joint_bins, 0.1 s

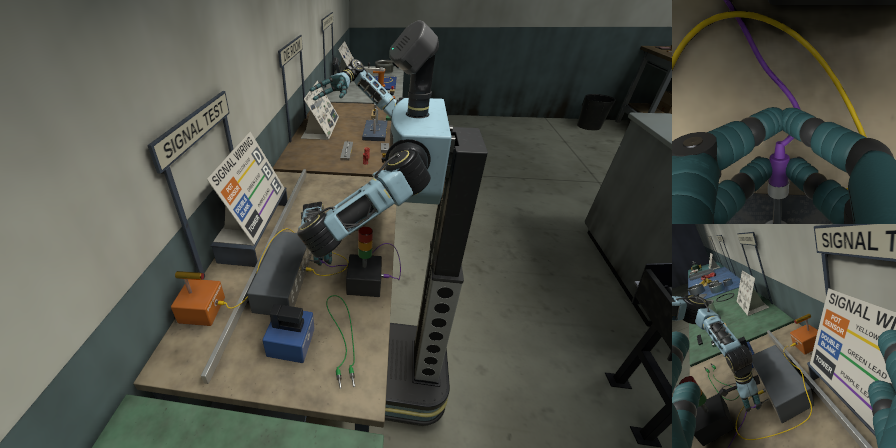R joints -4 60 44 100 -43 90 -128, 398 -367 542, 37 91 -16, 89 -40 -21, 112, tips 19 -66 131, 19 66 131, -19 66 131, -19 -66 131. L joints 59 30 -101 99 65 -72 -13, 339 77 53, -13 -1 -99, -4 100 0, 0, tips 19 4 130, 19 -6 130, -19 -15 131, -19 9 131. Torso joints 894. Base. Camera 99 1082 973, 15 -79 -59, -98 -17 -3

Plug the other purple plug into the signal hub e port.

128 128 128 128 128 128 128 255 128 128 128 128 128 128 128 128 128 128 128 128 128 127 128 126 129 128 127 0 128 128 128 128 128 128 128 128 128 128 128 128 128 128 128 128
